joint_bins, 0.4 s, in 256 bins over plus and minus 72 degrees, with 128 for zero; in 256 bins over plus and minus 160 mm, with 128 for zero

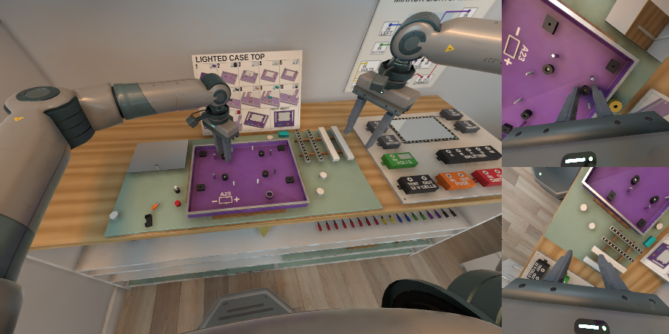R joints 116 66 -112 114 -80 87 -69, 519 -398 172, 0 0 -100, 90 43 0, 64. L joints 87 14 -97 84 88 -82 18, 639 7 28, 0 0 -100, 80 60 0, 32. Torso joints 650. Base. Camera 131 -14 570, 62 -10 -77, -15 -99 0

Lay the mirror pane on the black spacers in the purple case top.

121 114 132 128 129 121 128 139 135 132 134 131 134 121 130 140 128 128 128 128
